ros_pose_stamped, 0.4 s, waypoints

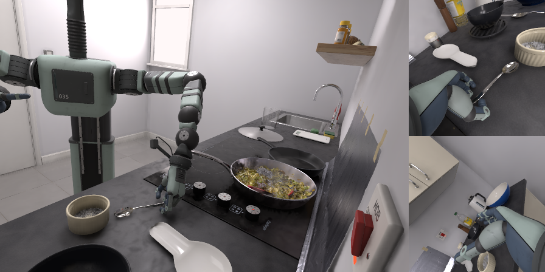R 504 -24 246, 43 89 17, 90 -40 -19, 81, tips 13 -10 103, 18 89 104, 3 90 105, -11 90 102. L 565 333 0, -9 -48 -87, -96 -19 20, 19, tips 14 -20 90, 13 -66 91, 6 -37 62, -9 -34 55. Camera 1086 306 387, -92 24 -32, 21 97 12
right_pose: {position: {x: 0.5043, y: -0.0244, z: 0.2457}, orientation: {x: -0.575, y: -0.289, z: -0.606, w: 0.467}}
right_gripper: {position: 0.0806}
right_thumb: {thumb_x: 0.0125, thumb_y: -0.0103, thumb_z: 0.1033}
right_index: {index_x: 0.0178, index_y: 0.0890, index_z: 0.1043}
right_middle: {middle_x: 0.0033, middle_y: 0.0896, middle_z: 0.1053}
right_ring: {ring_x: -0.0106, ring_y: 0.0899, ring_z: 0.1022}
left_pose: {position: {x: 0.5647, y: 0.3332, z: 0.0001}, orientation: {x: 0.763, y: -0.595, z: 0.117, w: 0.224}}
left_gripper: {position: 0.0188}
left_thumb: {thumb_x: 0.0138, thumb_y: -0.0199, thumb_z: 0.0903}
left_index: {index_x: 0.0132, index_y: -0.0656, index_z: 0.0912}
left_middle: {middle_x: 0.0057, middle_y: -0.0370, middle_z: 0.0622}
left_ring: {ring_x: -0.0087, ring_y: -0.0340, ring_z: 0.0549}

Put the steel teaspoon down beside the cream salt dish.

right_pose: {position: {x: 0.5039, y: -0.0246, z: 0.2461}, orientation: {x: -0.574, y: -0.289, z: -0.607, w: 0.467}}
left_pose: {position: {x: 0.5593, y: 0.3459, z: 0.0517}, orientation: {x: 0.750, y: -0.587, z: 0.166, w: 0.256}}
left_gripper: {position: 0.0277}
left_thumb: {thumb_x: 0.0126, thumb_y: -0.0116, thumb_z: 0.0903}
left_index: {index_x: 0.0129, index_y: -0.0669, index_z: 0.0916}
left_middle: {middle_x: 0.0057, middle_y: -0.0370, middle_z: 0.0624}
left_ring: {ring_x: -0.0086, ring_y: -0.0340, ring_z: 0.0550}
